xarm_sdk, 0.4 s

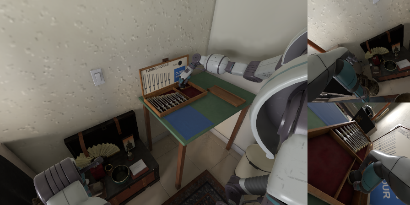R 771 -496 41, 26 -6 -96, 24 97 1, 21, tips 21 30 153, 23 85 154, 9 56 79. L 563 543 160, 0 0 -100, -100 0 0, 119, tips 21 13 152, 30 -130 154, 6 -130 154. Base. Camera 146 517 748, 56 -56 -61, -73 -68 -5
right.set_servo_cartesian([770.6, -495.5, 40.6, 179.6, 15.5, 166.0])
right.set_gripper_position(146)
right.move_thumb(21.5, 29.6, 153.0)
right.move_index(22.5, 85.1, 154.4)
right.move_middle(8.7, 55.9, 78.6)
left.set_servo_cartesian([562.5, 543.0, 160.4, 179.9, 0.0, -90.0])
left.set_gripper_position(850)
left.move_thumb(21.4, 13.5, 151.9)
left.move_index(29.9, -129.6, 153.6)
left.move_middle(5.7, -130.1, 154.5)
base.move(0.0, 0.0, 0.0)

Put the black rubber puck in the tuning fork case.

right.set_servo_cartesian([770.6, -495.5, 32.5, 179.7, 15.6, 166.1])
right.set_gripper_position(38)
right.move_thumb(22.2, 44.8, 149.6)
right.move_index(24.4, 69.6, 150.7)
right.move_middle(8.7, 55.9, 78.5)
left.set_servo_cartesian([562.2, 543.2, 160.7, 180.0, 0.0, -90.0])
